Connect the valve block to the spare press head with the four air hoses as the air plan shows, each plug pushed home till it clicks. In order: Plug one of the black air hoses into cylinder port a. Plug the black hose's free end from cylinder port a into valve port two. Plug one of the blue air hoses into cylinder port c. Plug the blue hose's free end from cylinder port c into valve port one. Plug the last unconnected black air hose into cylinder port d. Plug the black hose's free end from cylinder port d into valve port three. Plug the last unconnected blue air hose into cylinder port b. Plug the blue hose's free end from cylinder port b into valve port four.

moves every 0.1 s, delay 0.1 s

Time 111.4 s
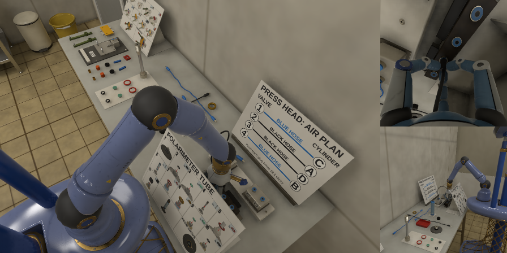C554 R528724347500600500417500444013t500484631i511508632m487507632e484596335

R501475485t500489500i511505500m490506500
R502475479t500485502i515507501m486508501
R502475475t500485506i517509507m484509507
R501476476t500485511i515508510m486509510
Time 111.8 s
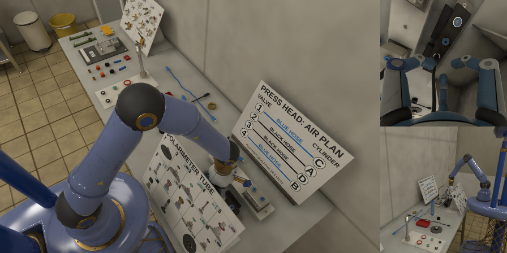C554 R529713340500600500417500444038t500471633i523514633m477513633e478590330

R501485485
R500495495t500495505
hold
Rt500497501
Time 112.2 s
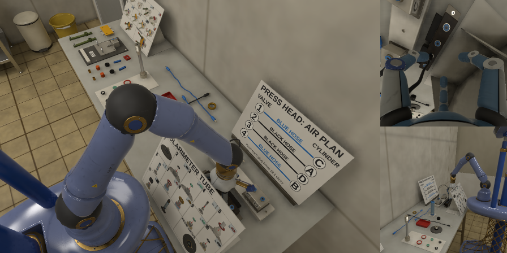C554 R529708335500600500417500444065t500460643i535520642m465520642e475586326

Rt500500499
Rt500500499
hold
hold
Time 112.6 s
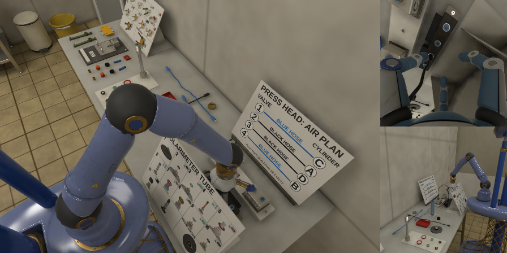C554 R529708335500600500417500444065t500459642i535521642m465521642e475586326

R508481499t500501499i499499499m501499499
R516463499500499500500t500505495i494496492m506496492
R519454500500498500500t500513490i489494490m511494490
R517454503500496500500i490494492m510494492
